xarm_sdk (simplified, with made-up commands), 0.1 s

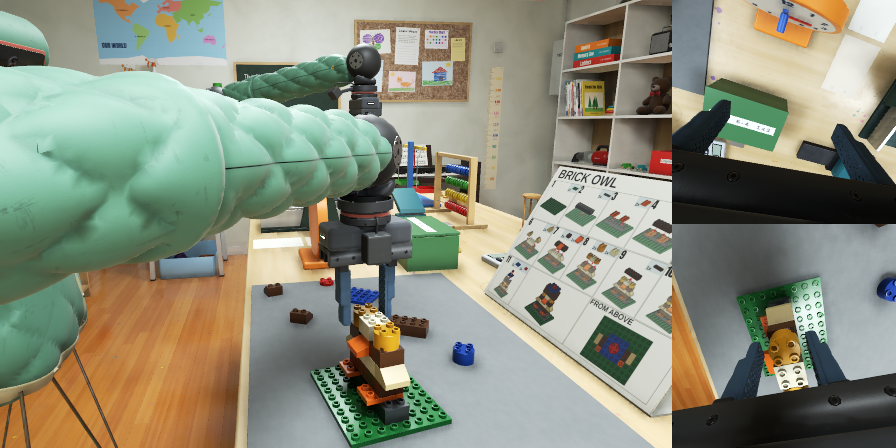R 624 -364 115, 0 0 -100, 100 8 0, 46. L 824 251 295, 0 0 -100, 0 100 0, 110. Camera 446 -894 358, 25 94 -22, 97 -26 -1
right.set_servo_cartesian([623.9, -363.7, 114.9, 180.0, 0.2, 94.5])
right.set_gripper_position(356)
left.set_servo_cartesian([823.8, 250.6, 294.7, 179.9, -0.1, -180.0])
left.set_gripper_position(850)

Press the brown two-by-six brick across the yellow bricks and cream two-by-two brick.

right.set_servo_cartesian([624.6, -363.8, 138.0, 180.0, 0.2, 94.5])
left.set_servo_cartesian([823.7, 250.6, 294.6, 179.9, 0.0, -180.0])
